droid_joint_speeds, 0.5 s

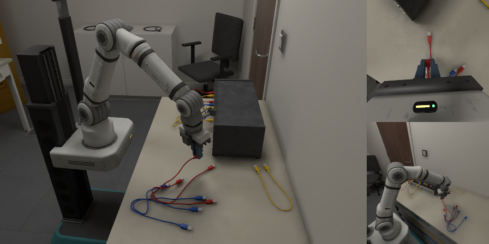R joints 28 23 101 12 54 -84, 546 -212 100, 11 13 -99, 76 -65 0, 12. Torso joints 370. Base. Camera 629 -1067 745, -13 85 -51, 99 15 -1

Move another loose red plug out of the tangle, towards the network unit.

[-0.13, -0.12, 0.50, 0.06, -0.30, -0.60, 1.00, 0.000, 0.000, 0.000, 0.000]
